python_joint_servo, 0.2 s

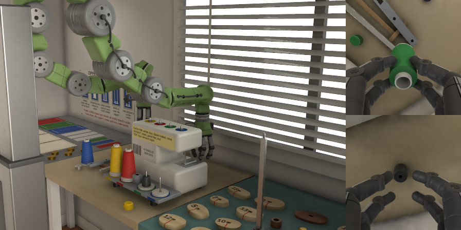R joints -2 28 16 41 147 103 75, 607 -180 71, 0 -1 -100, 27 96 -1, 27, tips 19 -22 146, 18 21 146, -18 21 146, -18 -21 146. L joints -12 2 46 55 134 130 11, 533 102 154, 0 -1 -100, 70 71 -1, 17, tips 19 16 146, 18 -17 146, -18 -18 146, -18 18 146. Torso joints 839. Base. Camera -597 -1277 606, 67 71 -22, 73 -69 1
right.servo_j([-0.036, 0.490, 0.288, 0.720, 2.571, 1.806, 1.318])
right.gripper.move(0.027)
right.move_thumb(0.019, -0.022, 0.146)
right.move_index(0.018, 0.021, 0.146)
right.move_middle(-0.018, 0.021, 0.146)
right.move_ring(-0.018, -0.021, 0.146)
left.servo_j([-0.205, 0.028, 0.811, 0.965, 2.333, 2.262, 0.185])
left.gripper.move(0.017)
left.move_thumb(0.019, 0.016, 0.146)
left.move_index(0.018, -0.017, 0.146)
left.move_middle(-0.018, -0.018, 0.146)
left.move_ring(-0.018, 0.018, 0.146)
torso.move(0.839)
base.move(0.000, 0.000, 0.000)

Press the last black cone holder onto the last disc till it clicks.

right.servo_j([-0.032, 0.496, 0.281, 0.716, 2.580, 1.799, 1.318])
right.move_thumb(0.019, -0.021, 0.147)
right.move_ring(-0.018, -0.022, 0.147)
left.servo_j([-0.150, -0.021, 0.827, 1.007, 2.312, 2.281, 0.238])
left.gripper.move(0.002)
left.move_thumb(0.019, 0.000, 0.140)
left.move_index(0.018, 0.004, 0.136)
left.move_middle(-0.018, 0.005, 0.136)
left.move_ring(-0.018, -0.004, 0.137)
base.move(0.000, 0.000, 0.001)
